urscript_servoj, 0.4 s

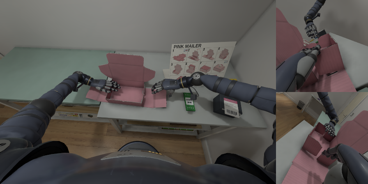R joints 64 52 -93 94 128 -37 -77, 470 -125 883, 2 27 -96, 7 96 28, 96, tips 15 -12 123, 21 102 125, 4 106 126, -13 107 122, -27 101 104. L joints 40 36 -49 46 122 -88 -102, 488 239 816, -19 -46 -87, -2 89 -46, 27, tips 50 -105 76, 27 -141 100, 4 -153 102, -18 -145 97, -39 -124 84. Torso joints 760. Base. Head 4 58. Camera 115 3 1458, 53 3 -85, 6 -100 0
servoj([1.1141, 0.9038, -1.6246, 1.6397, 2.2400, -0.6538, -1.3505]) # right
rq_move(0) # right
set_thumb([0.015, -0.012, 0.123]) # right
set_index([0.021, 0.102, 0.125]) # right
set_middle([0.004, 0.106, 0.126]) # right
set_ring([-0.013, 0.107, 0.122]) # right
set_little([-0.027, 0.101, 0.104]) # right
servoj([0.6971, 0.6359, -0.8514, 0.7977, 2.1290, -1.5282, -1.7725]) # left
rq_move(182) # left
set_thumb([0.050, -0.105, 0.076]) # left
set_index([0.027, -0.141, 0.100]) # left
set_middle([0.004, -0.153, 0.102]) # left
set_ring([-0.018, -0.145, 0.097]) # left
set_little([-0.039, -0.124, 0.084]) # left
set_torso([0.760])
set_base([0.000, 0.000, 0.0000])
set_head([0.0628, 1.0114])

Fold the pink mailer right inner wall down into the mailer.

servoj([1.1163, 0.8975, -1.6247, 1.6318, 2.2408, -0.6575, -1.3481]) # right
set_thumb([0.016, -0.012, 0.123]) # right
set_index([0.021, 0.106, 0.124]) # right
set_ring([-0.013, 0.107, 0.121]) # right
set_little([-0.028, 0.104, 0.102]) # right
servoj([0.7039, 0.6137, -0.8695, 0.7479, 2.1086, -1.5340, -1.7721]) # left
rq_move(177) # left
set_thumb([0.050, -0.102, 0.079]) # left
set_index([0.027, -0.143, 0.097]) # left
set_ring([-0.017, -0.145, 0.097]) # left
set_little([-0.042, -0.118, 0.089]) # left
set_base([0.000, 0.000, 0.0001])
set_head([0.0604, 1.0092])
